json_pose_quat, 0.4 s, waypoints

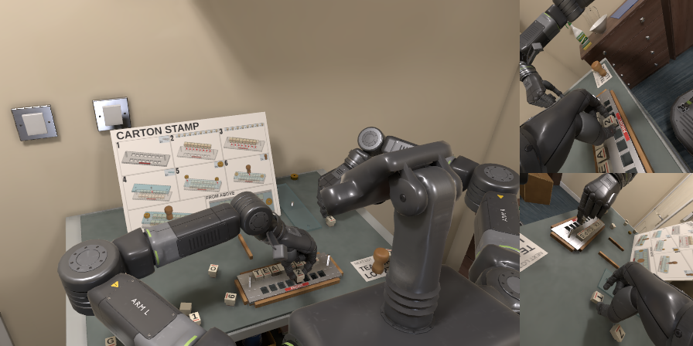R 549 -218 52, 0 4 -100, -4 100 4, 15, tips 15 26 124, 15 68 125, 7 43 74, -10 40 66, -22 39 59. L 379 -29 47, 0 -6 -100, 0 100 -6, 5, tips 16 -33 125, 16 -62 125, 7 -45 63, -10 -43 56, -22 -41 51. Base. Camera -206 332 723, 78 -34 -52, -38 -92 4
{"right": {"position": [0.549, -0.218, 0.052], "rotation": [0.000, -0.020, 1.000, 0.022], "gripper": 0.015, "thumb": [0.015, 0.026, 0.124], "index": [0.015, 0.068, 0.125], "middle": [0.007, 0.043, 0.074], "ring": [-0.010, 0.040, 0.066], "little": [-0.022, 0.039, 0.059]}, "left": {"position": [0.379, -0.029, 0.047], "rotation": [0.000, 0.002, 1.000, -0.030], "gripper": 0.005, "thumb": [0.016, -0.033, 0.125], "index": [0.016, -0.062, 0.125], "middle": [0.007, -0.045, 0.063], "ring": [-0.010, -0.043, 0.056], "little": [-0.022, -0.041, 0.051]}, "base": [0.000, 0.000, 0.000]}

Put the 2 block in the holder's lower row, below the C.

{"right": {"position": [0.548, -0.218, 0.039], "index": [0.015, 0.067, 0.126], "ring": [-0.010, 0.040, 0.065], "little": [-0.021, 0.039, 0.059]}, "left": {"position": [0.379, -0.029, 0.046], "rotation": [0.000, 0.002, 0.999, -0.032], "gripper": 0.000, "thumb": [0.017, -0.045, 0.121], "index": [0.017, -0.051, 0.121], "little": [-0.021, -0.040, 0.052]}}
